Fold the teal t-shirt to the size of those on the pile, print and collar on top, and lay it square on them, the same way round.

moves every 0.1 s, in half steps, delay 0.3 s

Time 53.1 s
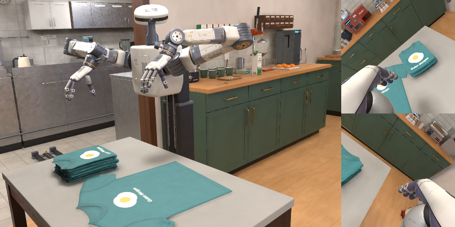C514 R396568612500600500421500438096t515488623i521606624m504606625r487607622l472604602e368515697 L482556579500600500579500562096t515512623i521394624m504394625r487393622l472396602e580509620

hold
B500505500
B499518500
B499535500
B498547500
B498551500
B498545500
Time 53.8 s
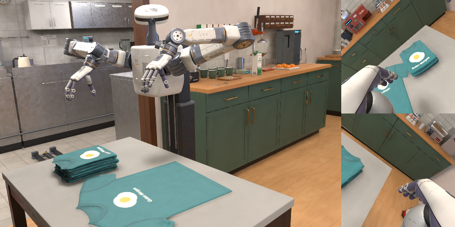C514 R398568610500600500421500438096t515488623i521606624m504606625r487607622l472604602e370515695 L484556577500600499579500562096t515512623i521394624m504394625r487393622l472396602e582509618

B499531500
hold
B500500505
B500498513
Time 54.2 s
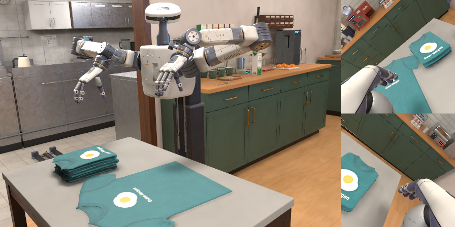C514 R413568593500600501421500438096t515488623i521606624m504606625r487607622l472604602e383515680 L498557560500600500579500562096t515512623i521394624m504394625r487393622l472396602e594509603

B500499523
B500500532
B500500540
B500501548
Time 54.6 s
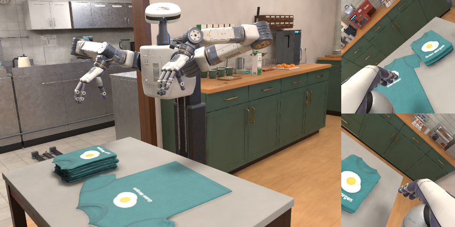C514 R414568592500600500423500437096t515488623i521606624m504606625r487607622l472604602e385515676 L500556561500600499577500563096t515512623i521394624m504394625r487393622l472396602e598509602

B500500556
B500500563
B500500569
B500500574
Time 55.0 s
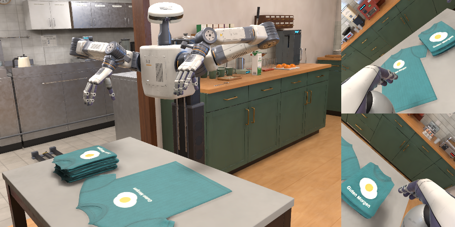C514 R427568581500600500431500428096t515488623i521606624m504606625r487607622l472604602e387515663 L516556561500600500569500572096t515512623i521394624m504394625r487393622l472396602e606509613

B500500578
B500500581
B500500583
B500500585
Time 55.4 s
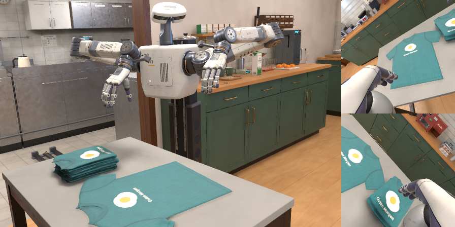C514 R450568568500600500447500415096t515488623i521606624m504606625r487607622l472604602e394515641 L542556566500600500553500585096t515512623i521394624m504394625r487393622l472396602e619509635

B500500587
B500500587
B500500585
B500500582
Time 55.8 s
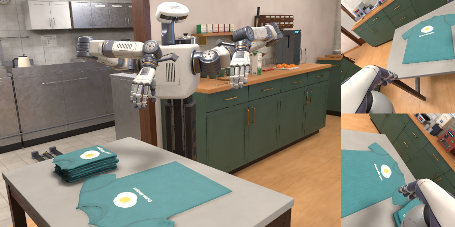C514 R480568559500600500469500405096t515488623i521606624m504606625r487607622l472604602e408515617 L570556579500600500531500595096t515512623i521394624m504394625r487393622l472396602e628509664

B500500578
B500500574
B500500569
B500500563
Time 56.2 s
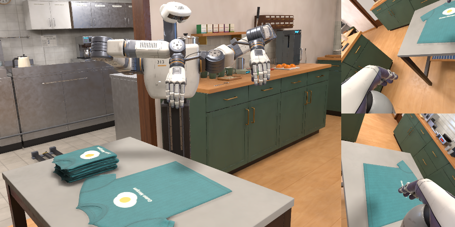C514 R511568557500600500493500400096t515488623i521606624m504606625r487607622l472604602e428515596 L594556598500600500507500600096t515512623i521394624m504394625r487393622l472396602e630509695

B500500556
B500500548
B500500541
B500500532
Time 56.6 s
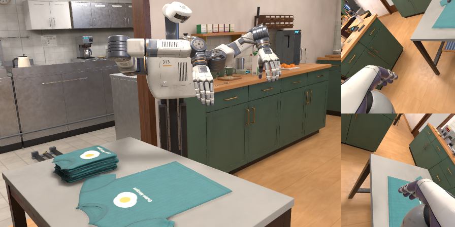C514 R536568562500600500512500401096t515488623i521606624m504606625r487607622l472604602e448515582 L609556618500600500488500599096t515512623i521394624m504394625r487393622l472396602e626509720

B500500523
B500500513
hold
hold
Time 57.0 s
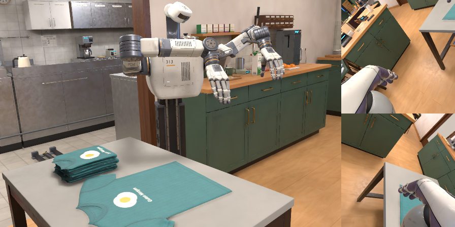C514 R550568566500600500523500403096t515488623i521606624m504606625r487607622l472604602e461515577 L616556630500600500477500597096t515512623i521394624m504394625r487393622l472396602e621509735

hold
R500506500 L500506500
R500518500e500518500 L500518500e500518500
R500536500e500536500 L500536500e500538500
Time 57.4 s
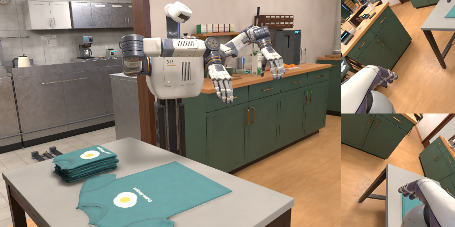C514 R552568567500600500524500403096t515488623i521606624m504606625r487607622l472604602e463515576 L617556631500600500476500597096t515512623i521394624m504394625r487393622l472396602e620509738

R500552500e500552500 L500552500e500552500
R500560498e502556498 L500562500e500552500
R500558500e502552498 L500558500e500548500
R500550500e500548500 L500550500e500546500
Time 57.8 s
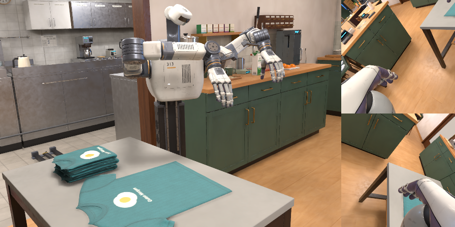C514 R552572567500600500524500403096t515488623i521606624m504606625r487607622l472604602e463518576 L617561632500600500476500597096t515512623i521394624m504394625r487393622l472396602e620512738

R500546502e500546500 L500544500e500546500
R500544500e500546500 L500544500e500546500
R500546500e500546500 L500544500e500546500
R500544500e500544500 L500544500e500546500
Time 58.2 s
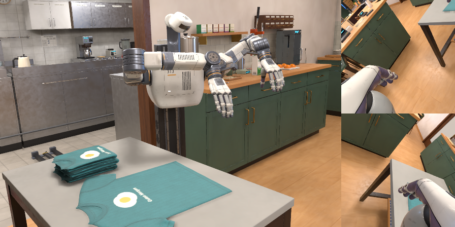C514 R552583567500600500524500403096t515488623i521606624m504606625r487607622l472604602e463528575 L617571631500600500476500597096t515512623i521394624m504394625r487393622l472396602e620521738

R500534500e500540502 L500536500e500544500
R500520500e500526502 L500520500e500534500
hold
hold
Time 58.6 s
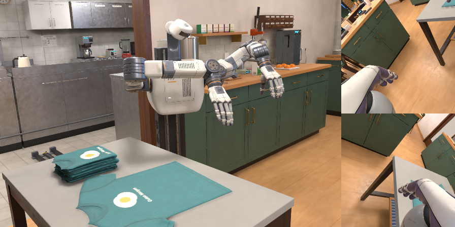C514 R552591567500600500524500403096t515488623i521606624m504606625r487607622l472604602e463537575 L617580632500600500476500597096t515512623i521394624m504394625r487393622l472396602e620530738

hold
L500502500
hold
hold
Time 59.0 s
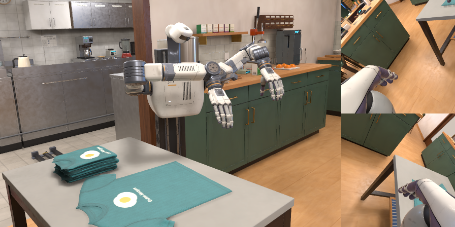C514 R552593567500600500524500403096t515488623i521606624m504606625r487607622l472604602e463540576 L617581631500600500476500597096t515512623i521394624m504394625r487393622l472396602e620534738

R500502502502500498500
R500504502506502496500
R500508504512504493500e490504497
R500512506519506489500e486504497
R500516508527510486500e480506497
R501516512533512482500e474512494
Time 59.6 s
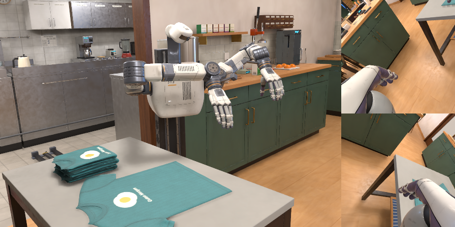C514 R552593567501600501524501403096t515488623i521606624m504606625r487607622l472604602e463541575 L617581632500600500476500597096t515512623i521394624m504394625r487393622l472396602e620534738

R501516512539516478500e468514494
R503512514544518473500e462514494
R505506514550524469500e458520494
R507498514556528465500e452518495
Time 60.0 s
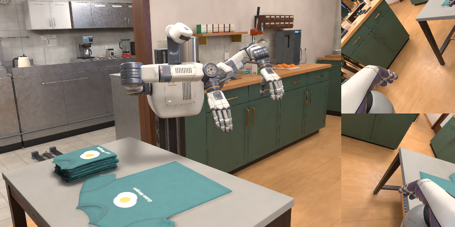C514 R552596569510598517519515403096t515488623i521606624m504606625r487607622l472604602e459542575 L617581632500600500476500597096t515512623i521394624m504394625r487393622l472396602e620534738

R510490509560534461500e452524495
R512478501565540456500e442520499
R511464489569546452500e438524500
R508452472575552450500e436528502
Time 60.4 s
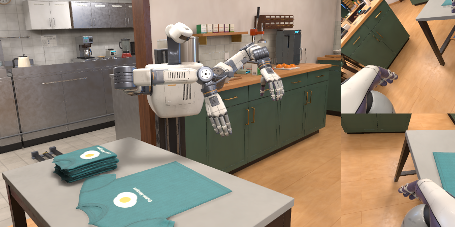C514 R554596573532585543511542410096t515488623i521606624m504606625r487607622l472604602e452545574 L617581631500600500476500597096t515512623i521394624m504394625r487393622l472396602e620534738

R503438454579558447500e434532504
R492430429581564445500e431532508
R478424403584570443500e429530512
R457424373588576439500e427532516
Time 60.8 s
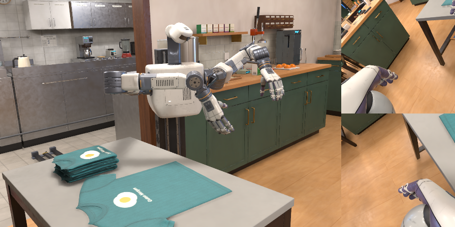C514 R557589572567546558506575434096t515488623i521606624m504606625r487607622l472604602e441549573 L617581632500600500476500597096t515512623i521394624m504394625r487393622l472396602e620534738

R433428348590582437500e423532521
R402440324592586435500e422534525
R371460310592590435500e424534530
R333484300594594435500e422534535
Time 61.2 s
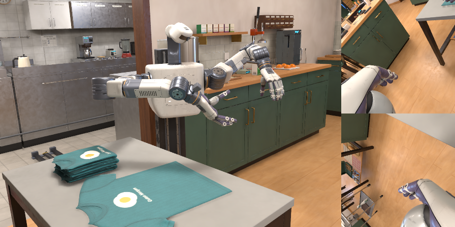C514 R556573555595489530518596477096t515488623i521606624m504606625r487607622l472604602e428555575 L617581631500600500476500597096t515512623i521394624m504394625r487393622l472396602e620534738

R301510306592596435500e426530540
R276530317588598433500
R279536337578594436500
R296532358566586442500e471508518
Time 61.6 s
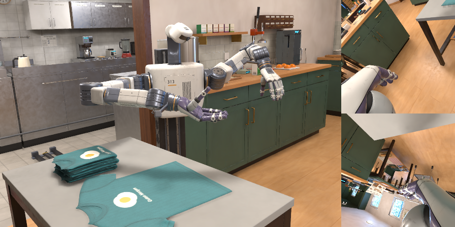C514 R533563517578454458555583513096t515488623i521606624m504606625r487607622l472604602e414561581 L617581631500600500476500597096t515512623i521394624m504394625r487393622l472396602e620534738

R315528381557580445500e486506507
R319538401557576447500e492506504
R328548426557572447500e496502502
R335558448557568447500e496502502
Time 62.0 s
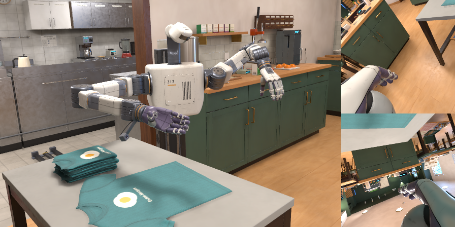C514 R489569483517471406589546502096t515488623i521606624m504606625r487607622l472604602e404563587 L617581631500600500476500597096t515512623i521394624m504394625r487393622l472396602e620534738

R347566471557566447500
R364570490555562449500
R385570507555556449500
R403570520553550449500
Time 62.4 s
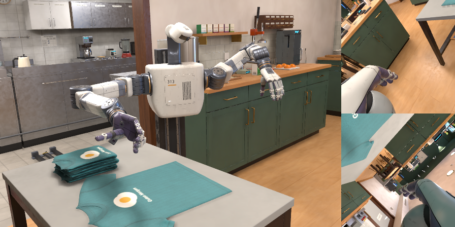C514 R454579467467511406593519470096t515488623i521606624m504606625r487607622l472604602e403564587 L617581631500600500476500597096t515512623i521394624m504394625r487393622l472396602e620534738

R420564531551544449500
R440556537547540453500
R458546538545534453500
R478532535541528454500e504496494
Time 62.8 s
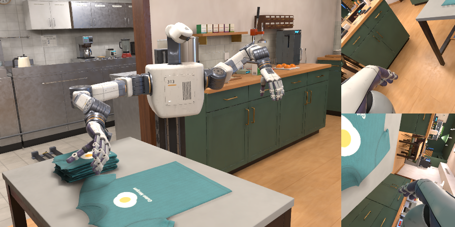C514 R430594468448556435580505440096t515488623i521606624m504606625r487607622l472604602e402564588 L617581631500600500476500597096t515512623i521394624m504394625r487393622l472396602e620534738

R492522532535522456500e504492494
R502510528530518460500e506492494
R507504524526514463500e506496492
R511500523524510465500e508496494 Le498498500
